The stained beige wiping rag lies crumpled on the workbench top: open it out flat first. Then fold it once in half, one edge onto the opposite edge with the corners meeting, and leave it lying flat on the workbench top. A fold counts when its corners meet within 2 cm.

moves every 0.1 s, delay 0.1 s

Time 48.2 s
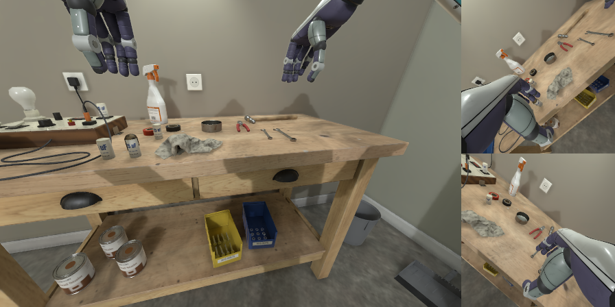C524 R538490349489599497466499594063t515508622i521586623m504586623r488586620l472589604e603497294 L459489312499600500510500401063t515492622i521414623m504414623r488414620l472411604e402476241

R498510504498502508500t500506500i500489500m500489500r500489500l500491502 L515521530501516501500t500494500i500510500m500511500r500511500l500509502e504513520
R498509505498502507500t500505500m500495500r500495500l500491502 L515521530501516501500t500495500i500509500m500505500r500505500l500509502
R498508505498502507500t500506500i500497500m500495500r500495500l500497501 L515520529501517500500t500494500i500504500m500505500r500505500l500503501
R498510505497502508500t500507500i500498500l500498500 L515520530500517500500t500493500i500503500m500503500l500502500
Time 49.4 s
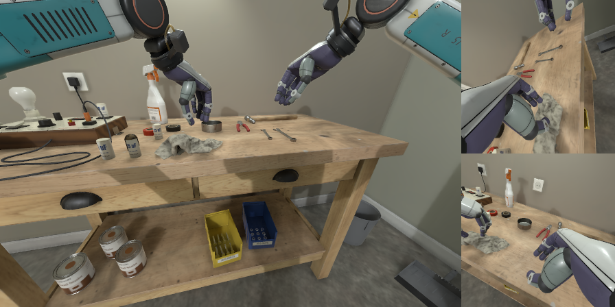C524 R534503355456589489474499597030t516526621i521569622m504571622r488573620l472575607e610510292 L478516352496600504440501420030t515475621i521431622m504429622r488427620l472425607e417497270

R498509504498502507500 L514519529501516501500
R498509504498502507500 L514518528501516501500
R499507504498501506500 L512515523501513501500
R499505502499501504500 L508511515500508500500
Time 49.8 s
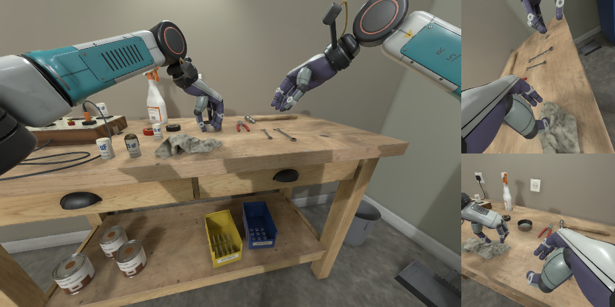C524 R532507357447584488477500597035t515523622i521573623m504573623r488573620l472575607e612513290 L484524365496600505423500437034t515477622i521428623m504428623r488427620l472425607e432504279

R499502500 L503504507501504500500e515499504
R499500500500500501500 L500501503e504497500
R499499499 L499499500
hold
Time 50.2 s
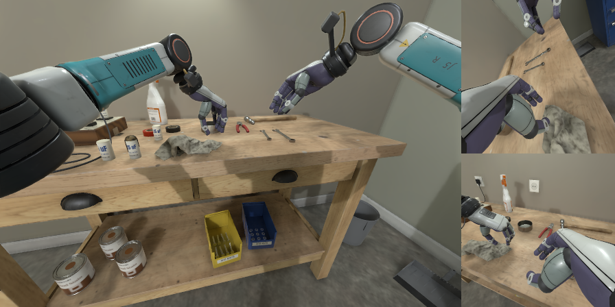C524 R532509358444582487478500597035t515523622i521573623m504573623r488573620l472575607e613514290 L485527369496600506419500441034t515477622i521428623m504427623r488427620l472425607e440505282

L499498499500500500500
hold
hold
R501499499 L501500500
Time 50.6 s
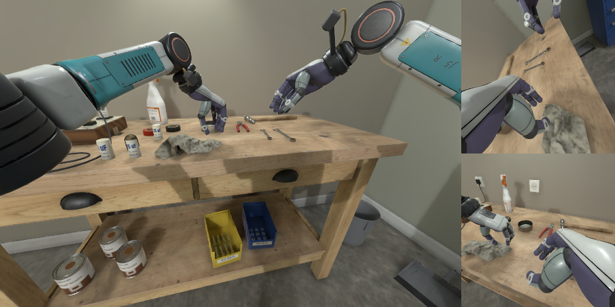C524 R532508358444582487478500597035t515523622i521573623m504573623r488573620l472575607e613515290 L485527368496600506419500441034t515477622i521428623m504427623r488427620l472425607e439505282

hold
hold
hold
L500503500
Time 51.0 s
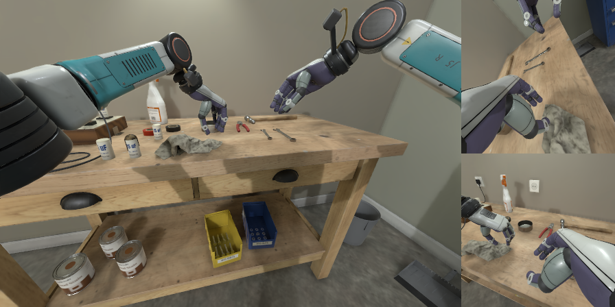C524 R532508358444582487478500598035t515523622i521573623m504573623r488573620l472575607e613515290 L485527368496600506419500441034t515477622i521428623m504427623r488427620l472425607e439505282

L500508500
L500515500e492502499
L500519500
L500517500
